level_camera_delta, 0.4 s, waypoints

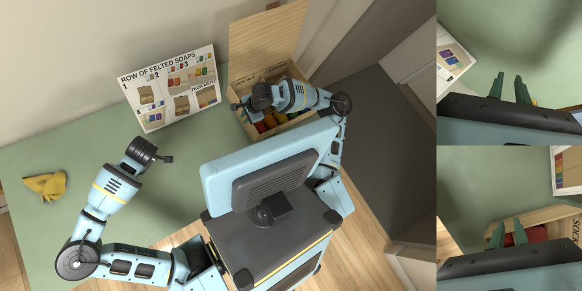R 205 881 407, -9 100 2, -42 -6 91, 20. L -198 846 199, -20 98 9, -33 2 -94, 24. Base. Camera 1868, 10 95 30, 99 -10 0

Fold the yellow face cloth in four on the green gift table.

R500500500 L358508422511536523500 B500500500
